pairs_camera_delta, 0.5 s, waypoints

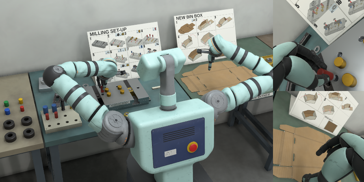R 376 -132 1760, -4 80 60, 26 -58 78, 29, tips 13 11 104, 13 68 105, 5 36 62. L -173 -21 1746, -4 80 60, 52 53 -67, 8, tips 13 -28 104, 20 -48 105, 5 -50 105. Base. Camera 1135, 4 -80 -60

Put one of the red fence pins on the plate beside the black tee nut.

R: position x=+0 y=+0 z=+0 grip=+1 thumb thumb_x=+0 thumb_y=+0 thumb_z=+0 index index_x=+0 index_y=+0 index_z=+0 middle middle_x=+0 middle_y=+0 middle_z=+0 | L: position x=+0 y=+7 z=+5 rotation rx=-0.3 ry=-0.1 rz=+0.3 grip=-8 thumb thumb_x=-1 thumb_y=-9 thumb_z=-3 index index_x=+0 index_y=+2 index_z=-1 middle middle_x=+0 middle_y=+6 middle_z=-3 | base forward=-1 left=+0 turn_left=+0.0
